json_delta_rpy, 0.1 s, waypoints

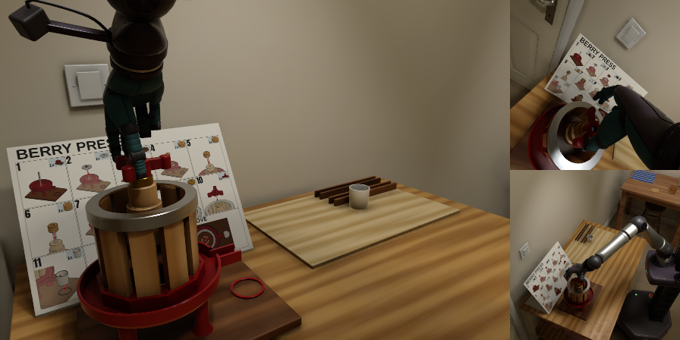R 642 281 275, 0 0 -100, 94 -33 -1, 85, tips 11 -3 124, 24 97 125, 6 96 125, -10 40 66, -22 39 60. Base. Camera 187 526 402, 64 -71 -29, -75 -66 -3

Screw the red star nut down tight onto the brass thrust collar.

{"arm": {"position": {"x": 7.7, "y": 8.1, "z": -0.3}, "rotation": {"roll": 0.1, "pitch": -0.1, "yaw": -0.2}, "grip": 0.90, "thumb": {"thumb_x": 8.9, "thumb_y": -0.6, "thumb_z": 0.6}, "index": {"index_x": 0.0, "index_y": 0.2, "index_z": 0.0}, "middle": {"middle_x": 0.0, "middle_y": 0.5, "middle_z": 0.0}, "ring": {"ring_x": -0.1, "ring_y": 1.0, "ring_z": -1.2}, "little": {"little_x": 0.6, "little_y": 1.0, "little_z": -0.6}}, "base": {"forward": -0.1, "left": 0.0, "turn_left": 0.0}}
